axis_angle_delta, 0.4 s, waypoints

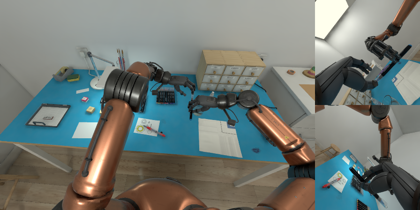R 454 -122 972, 10 52 -85, 12 84 53, 6, tips 12 29 104, 20 47 105, 5 48 105, -8 37 47. L 536 -107 1001, -7 -61 -79, 12 78 -61, 28, tips 13 -19 105, 20 -59 105, 5 -60 106, -8 -34 55. Camera 58 6 1459, 65 5 -76, 8 -100 0

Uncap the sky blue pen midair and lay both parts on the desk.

right gripper: 0.0; thumb: 0.1 1.0 -0.3; index: 0.0 -0.4 -0.2; middle: 0.0 -0.4 -0.2; ring: 0.0 0.0 0.0
left position: 0.1 -0.3 -0.3; gripper: 2.8; thumb: 0.0 -0.1 0.0; index: 0.0 0.1 0.0; middle: 0.0 0.0 0.0; ring: 0.0 0.0 0.0
